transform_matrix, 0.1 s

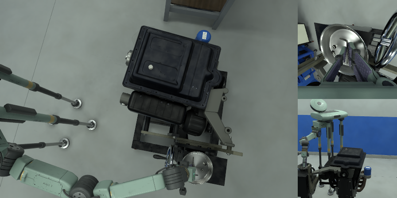R 729 622 905, 28 36 -89, -55 -70 -46, 6. Camera 476 552 1885, -14 9 -99, 56 83 0
matrix: 0.784 -0.552 0.283 0.729 -0.620 -0.696 0.363 0.622 -0.003 -0.460 -0.888 0.905; gripper: 0.006

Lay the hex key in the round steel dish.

matrix: 0.784 -0.552 0.284 0.729 -0.620 -0.696 0.362 0.622 -0.003 -0.460 -0.888 0.906; gripper: 0.014
